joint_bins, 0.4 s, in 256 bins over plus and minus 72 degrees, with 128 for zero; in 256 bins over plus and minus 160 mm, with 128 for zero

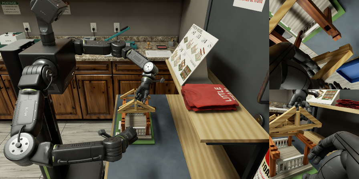R joints 5 63 -11 96 126 -60 -39, 444 -284 208, -15 63 -76, 76 56 32, 25, tips 12 21 104, 20 58 105, 5 58 105, -8 34 56, -18 33 50. L joints 88 11 -100 65 138 -64 134, 528 -119 272, -12 -97 -20, 38 -23 90, 13, tips 13 -28 105, 17 -54 108, 3 -53 106, -8 -34 56, -18 -33 50. Torso joints 746. Base. Camera 481 -918 812, 0 87 -50, 100 0 0

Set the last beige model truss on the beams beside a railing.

128 128 128 128 128 128 128 78 128 128 128 128 128 128 128 128 128 128 128 128 128 128 128 121 126 128 124 126 130 127 0 128 128 128 128 128 128 128 128 128 128 128 128 128 128 128 128 128 128 128
